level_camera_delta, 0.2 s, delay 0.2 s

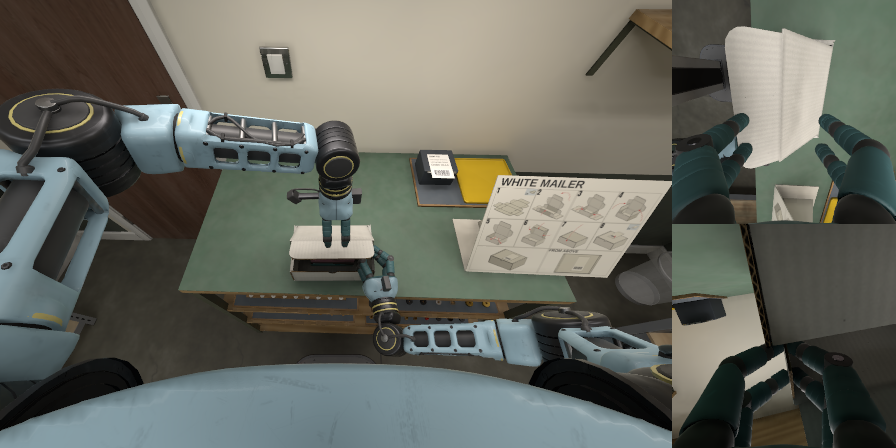R 98 610 290, -11 4 99, -98 -14 -10, 0, tips 18 -5 130, 19 7 131, -19 13 131, -19 0 126. L -1 483 296, 0 100 1, -3 -1 100, 72, tips 18 44 131, 19 -44 131, -19 -44 131, -19 44 131. Base. Head 0 58. Camera 1573, 0 85 53, 100 0 0

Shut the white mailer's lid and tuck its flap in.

R500500500500500500501t500519490i501470481m501476487r501521485 L511499499499502500499t500500500i500500500m500500499r500500500 B500500500 E500500
